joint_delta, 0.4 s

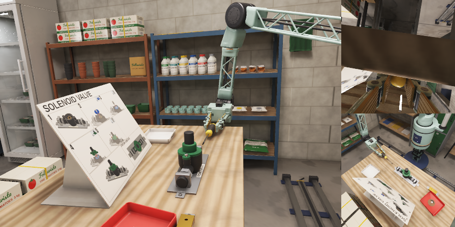R joints 38 70 101 57 90 6, 643 -124 36, 9 99 -8, -100 9 -2, 32. Torso joints 162. Camera 520 949 362, 27 -93 -23, -96 -27 -6

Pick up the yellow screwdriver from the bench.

R477389562482415375469
